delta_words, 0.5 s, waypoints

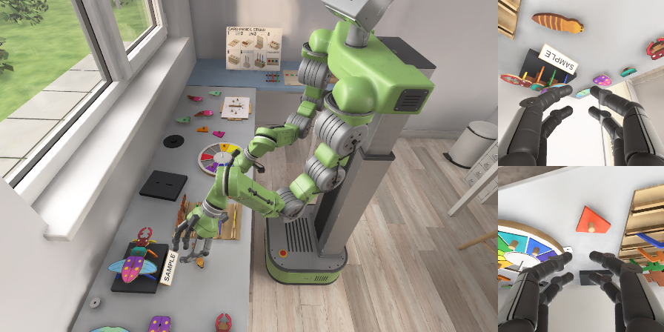R -69 754 722, -54 83 12, -22 0 -98, 25, tips 18 -20 147, 18 21 146, -18 20 147, -18 -20 147. L -173 685 346, -51 77 -39, 61 0 -79, 25, tips 18 21 146, 18 -21 147, -18 -20 147, -18 20 147. Base. Camera 840, 1 70 72, 100 -2 0

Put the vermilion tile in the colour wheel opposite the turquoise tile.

R right 14 near 20 tipnear 1 cw 11 tipright 1i500501500m500500500r500500500 L right 0 tipaway 0 open 1t500500500i500500500m500500500r500500500 B500500500
